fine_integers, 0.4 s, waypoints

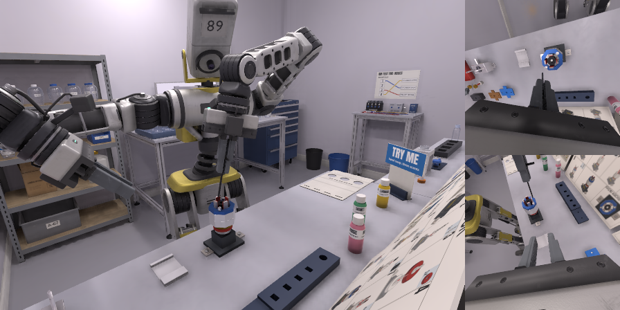R 411 -331 223, 0 71 -71, 100 0 0, 22. L 394 -128 215, 1 -23 -97, 25 94 -22, 3. Base. Camera 860 -354 394, -84 45 -28, 48 87 -4
41109,-33094,22274,-17614,-17618,-7289,2230,39402,-12775,21527,3883,30637,-3494,340,0,0,0

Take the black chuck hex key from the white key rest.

41108,-33093,22236,-17598,-17598,-7300,2230,39000,-13592,21563,-8485,30363,-1082,8,-22,1,0
